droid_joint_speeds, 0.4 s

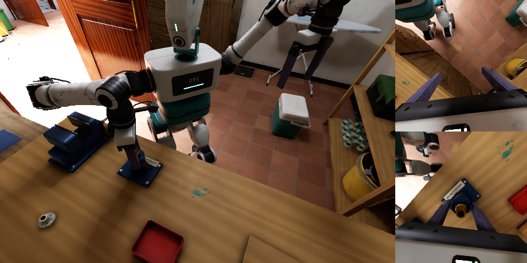R joints 134 66 -107 109 -66 107 -33, 376 -335 86, 0 0 -100, 97 -24 0, 66. L joints 157 26 -137 66 -36 109 -156, 435 262 266, 0 0 -100, 0 100 0, 128. Torso joints 212. Base. Camera 784 -338 606, -59 35 -73, 47 88 4

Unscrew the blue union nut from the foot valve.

[0.11, -0.02, -0.14, -0.01, 0.03, -0.04, 1.93, 0.49, 0.00, 0.00, 0.00, 0.00, 0.00, 0.00, 0.00, 0.00, 0.000, 0.000, 0.000, 0.000]
